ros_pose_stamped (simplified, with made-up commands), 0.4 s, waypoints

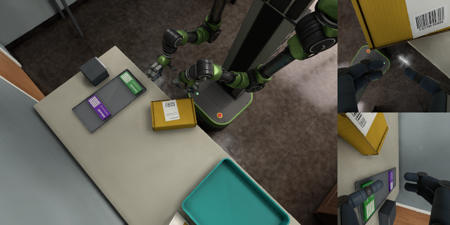R 573 -192 954, 91 19 -36, 35 8 93, 40, tips 0 -29 129, 12 28 131, -12 28 131. L 454 -56 891, 3 3 -100, 57 -82 -1, 40, tips 0 29 130, 12 -27 131, -12 -28 131. Base. Camera 865 247 1943, -23 -23 -94, -74 67 2
right_pose: {position: {x: 0.5730, y: -0.1916, z: 0.9543}, orientation: {x: 0.519, y: 0.640, z: 0.439, w: 0.358}}
right_gripper: {position: 0.0396}
right_thumb: {thumb_x: 0.0000, thumb_y: -0.0289, thumb_z: 0.1292}
right_index: {index_x: 0.0115, index_y: 0.0278, index_z: 0.1305}
right_middle: {middle_x: -0.0115, middle_y: 0.0278, middle_z: 0.1308}
left_pose: {position: {x: 0.4545, y: -0.0557, z: 0.8915}, orientation: {x: -0.953, y: -0.301, z: -0.018, w: 0.008}}
left_gripper: {position: 0.0397}
left_thumb: {thumb_x: 0.0000, thumb_y: 0.0290, thumb_z: 0.1295}
left_index: {index_x: 0.0115, index_y: -0.0274, index_z: 0.1306}
left_middle: {middle_x: -0.0115, middle_y: -0.0283, middle_z: 0.1306}
base: {forward: 0.0000, left: 0.0000, turn_left: 0.000}

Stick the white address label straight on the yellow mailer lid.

right_pose: {position: {x: 0.5729, y: -0.1915, z: 0.9540}, orientation: {x: 0.519, y: 0.640, z: 0.438, w: 0.358}}
right_gripper: {position: 0.0399}
right_thumb: {thumb_x: 0.0000, thumb_y: -0.0291, thumb_z: 0.1292}
right_index: {index_x: 0.0115, index_y: 0.0279, index_z: 0.1303}
right_middle: {middle_x: -0.0115, middle_y: 0.0280, middle_z: 0.1304}
left_pose: {position: {x: 0.4580, y: -0.0570, z: 0.8643}, orientation: {x: -0.943, y: -0.332, z: -0.017, w: 0.007}}
left_gripper: {position: 0.0400}
left_thumb: {thumb_x: 0.0000, thumb_y: 0.0289, thumb_z: 0.1299}
left_index: {index_x: 0.0115, index_y: -0.0276, index_z: 0.1308}
left_middle: {middle_x: -0.0115, middle_y: -0.0285, middle_z: 0.1307}
base: {forward: -0.0001, left: 0.0000, turn_left: 0.000}
